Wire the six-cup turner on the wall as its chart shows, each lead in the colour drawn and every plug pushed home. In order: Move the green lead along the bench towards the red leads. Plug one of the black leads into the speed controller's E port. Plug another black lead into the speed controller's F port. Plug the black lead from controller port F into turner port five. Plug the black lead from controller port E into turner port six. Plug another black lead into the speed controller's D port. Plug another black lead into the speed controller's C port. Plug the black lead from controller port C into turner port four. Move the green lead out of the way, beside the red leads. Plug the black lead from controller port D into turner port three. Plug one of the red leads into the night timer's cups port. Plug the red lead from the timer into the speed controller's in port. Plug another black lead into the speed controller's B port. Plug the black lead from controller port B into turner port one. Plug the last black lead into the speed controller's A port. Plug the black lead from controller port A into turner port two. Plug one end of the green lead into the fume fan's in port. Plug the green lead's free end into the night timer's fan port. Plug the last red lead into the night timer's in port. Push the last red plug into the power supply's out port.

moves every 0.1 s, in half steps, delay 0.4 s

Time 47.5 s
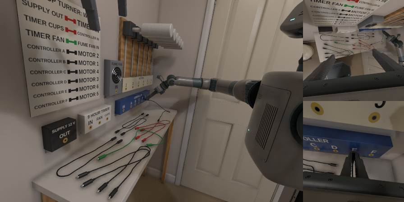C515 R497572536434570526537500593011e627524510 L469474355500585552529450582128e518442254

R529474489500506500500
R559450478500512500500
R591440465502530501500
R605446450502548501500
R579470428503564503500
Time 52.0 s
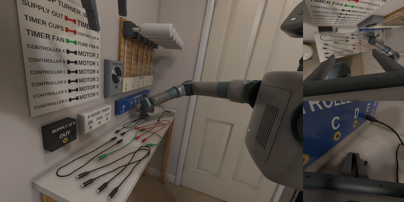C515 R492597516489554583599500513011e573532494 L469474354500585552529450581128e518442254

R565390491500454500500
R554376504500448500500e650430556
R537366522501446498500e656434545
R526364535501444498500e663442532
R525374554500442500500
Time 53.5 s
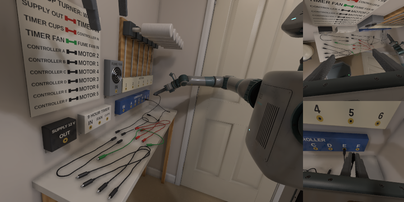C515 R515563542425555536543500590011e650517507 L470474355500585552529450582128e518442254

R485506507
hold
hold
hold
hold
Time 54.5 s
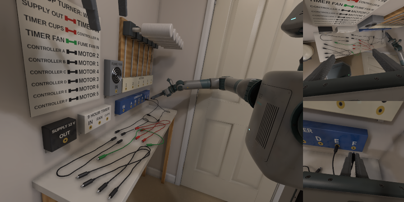C515 R509571549421554529535500594011e644518509 L469474355500585552529450582128e518442254

R501496496
hold
hold
hold
R491496501
R482494502501498498500
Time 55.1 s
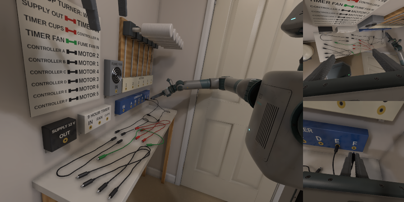C515 R509571549421554529534500594011e644518509 L469474355500585552529450582128e518442254

R475496504
R475496506
R476496508
R474496508e464492504 Le498502506
R471496509
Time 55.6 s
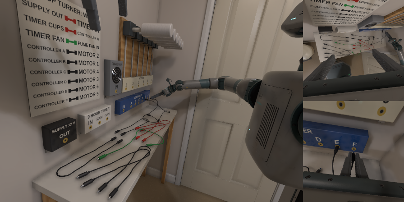C515 R507571550421555528533500594011e641518509 L469474355500585552529450582128e518442254

R469496508
R471496509
R478496507
R496496501
R507496498
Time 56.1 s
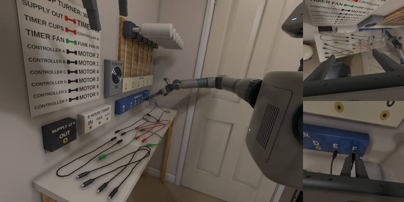C515 R503571551422556527533500594011e636517510 L470474354500585552530450581128e518442254

R508496496
hold
hold
hold
hold
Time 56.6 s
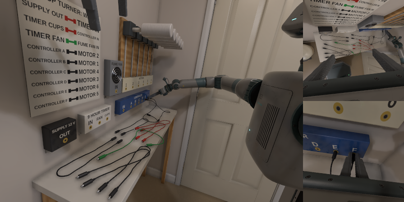C515 R502571552422556528533500594011e636517510 L469474355500585552529450582128e518442254

R501496496
R499496497500500500512
hold
hold
hold
R506494496
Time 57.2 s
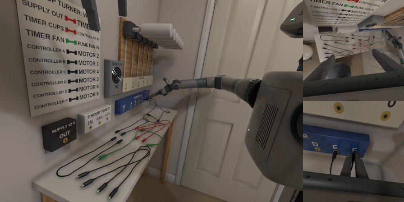C515 R502571552421555528533500594013e636517510 L469474355500585552529450582128e518442254

R527476489
R552450478500502500500
R568418469499508496500
R569398456498512493500
R547406428495516490500
R525430394495516490503
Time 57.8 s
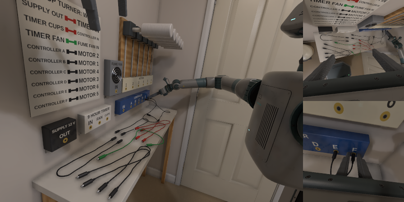C515 R503570551421555528533500594023e637517509 L469474355500585552529450582128e518442254

R506468369494518487500
R502504358494518487500
R501546367494520487500e449490507
R501582384493520489500e442492509
R501610407493518489500
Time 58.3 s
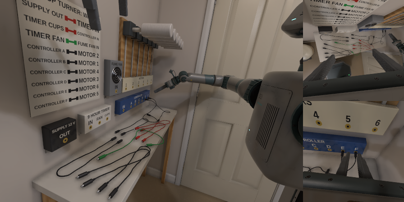C515 R514554540427559533541500591026e648516508 L470474355500585552529450582128e518442254

R503622427493516491500
R503622444494512492500
R503612456496510494500
R502594471498508495500
R502574482
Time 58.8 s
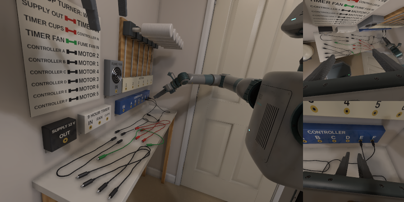C515 R514564515437566540553500585026e639514509 L469474355500585552529450582128e518442254

R503546491
R502522494
hold
hold
hold
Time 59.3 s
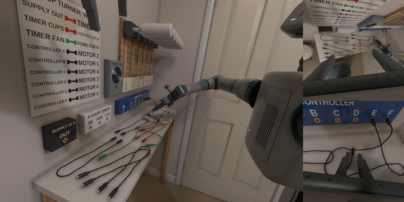C515 R515588506443571543560500580026e629519510 L469474355500585552529450582128e518442254

R486514510
R469528523e464502500
R458536529e456506499
R455532531e456504499
R463526527e466508499
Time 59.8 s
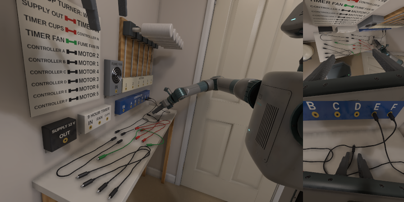C515 R515590506443571543560500580026e628520510 L469474355500585552529450582128e518442254

R471516522e473506499
Re479500499
R494502504
hold
hold
